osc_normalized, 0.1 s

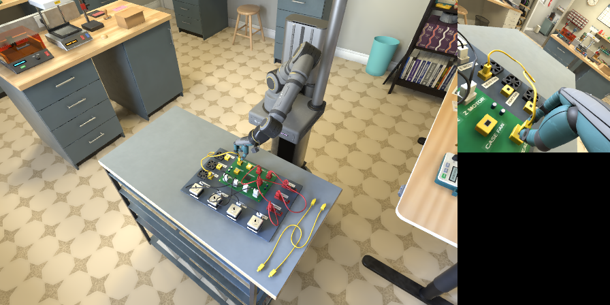R 478 76 910, 19 0 -98, 2 -100 0, 2, tips 13 29 104, 13 48 106, 5 38 53. Base. Camera 1077 543 1758, -51 -45 -73, -62 78 -5

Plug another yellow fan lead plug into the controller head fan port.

[0.000, 0.000, 0.000, -0.001, 0.083, -0.026, 1.00, 0.000, 0.000, 0.000, 0.000, 0.000, 0.000, 0.000, 0.000, 0.000, 0.000, 0.000, 0.000]
